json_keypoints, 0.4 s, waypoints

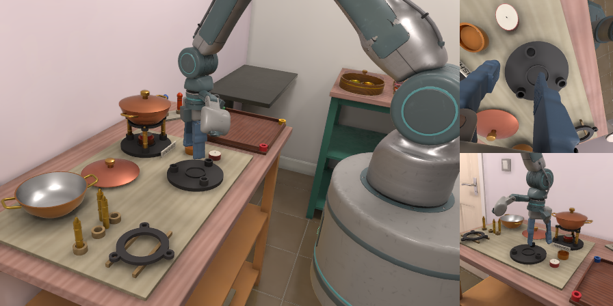R 544 -8 76, -7 3 -100, -84 53 8, 63. Camera 11 726 550, 45 -77 -46, -84 -54 8
{"arm": {"points": [553.3, -11.5, 195.5, 579.4, -29.6, 72.6, 509.4, 14.4, 79.3]}}

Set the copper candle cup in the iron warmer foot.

{"arm": {"points": [565.4, -25.9, 195.9, 591.9, -43.9, 73.0, 522.7, 1.3, 79.5]}}
